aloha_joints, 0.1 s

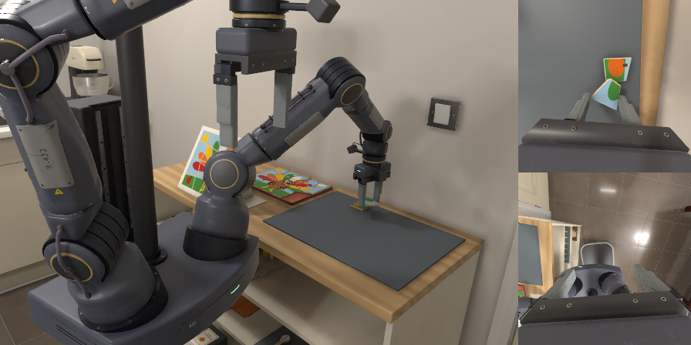R joints -24 11 17 67 -20 115 34, 354 -129 453, 0 0 -100, 0 -100 0, 110. L joints 20 39 -64 85 34 58 68, 281 624 56, 0 0 -100, 44 90 0, 52. Torso joints 534. Base. Camera 644 -571 587, -51 79 -35, 84 55 2
[0.351, 0.678, -1.113, 1.490, 0.594, 1.005, 1.186, 0.47, -0.425, 0.192, 0.289, 1.164, -0.350, 2.006, 0.601, 1.00, 0.534, 0.000, 0.000, 0.000]

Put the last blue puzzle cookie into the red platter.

[0.380, 0.623, -1.159, 1.572, 0.593, 0.982, 1.202, 0.44, -0.425, 0.192, 0.288, 1.164, -0.350, 2.006, 0.600, 1.00, 0.534, 0.000, 0.000, 0.000]
